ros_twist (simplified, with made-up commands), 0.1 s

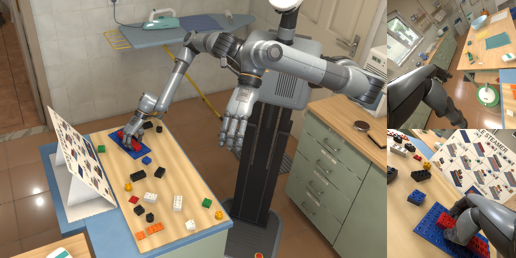R 239 -559 36, 2 2 -100, 90 -44 1, 25, tips 16 23 123, 25 65 124, 6 65 123, -14 43 56. L 592 -44 538, 0 0 -100, -100 0 0, 96, tips 17 13 122, 29 -106 123, 6 -107 125, -18 -107 121. Camera 1415 114 1191, -75 -25 -62, -35 94 5

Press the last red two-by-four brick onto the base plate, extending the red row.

right_twist: {linear: {x: 0.000, y: 0.000, z: 0.000}, angular: {x: 0.00, y: 0.00, z: 0.00}}
right_gripper: {position: 0.011}
right_thumb: {thumb_x: -0.031, thumb_y: -0.226, thumb_z: 0.077}
right_index: {index_x: 0.009, index_y: 0.097, index_z: 0.031}
right_middle: {middle_x: 0.000, middle_y: 0.089, middle_z: 0.031}
right_ring: {ring_x: 0.000, ring_y: 0.000, ring_z: 0.000}
left_twist: {linear: {x: 0.000, y: 0.000, z: 0.000}, angular: {x: 0.00, y: 0.00, z: 0.00}}
left_gripper: {position: 0.096}
left_thumb: {thumb_x: 0.000, thumb_y: 0.000, thumb_z: 0.000}
left_index: {index_x: 0.000, index_y: 0.000, index_z: 0.000}
left_middle: {middle_x: 0.000, middle_y: 0.000, middle_z: 0.000}
left_ring: {ring_x: 0.000, ring_y: 0.000, ring_z: 0.000}
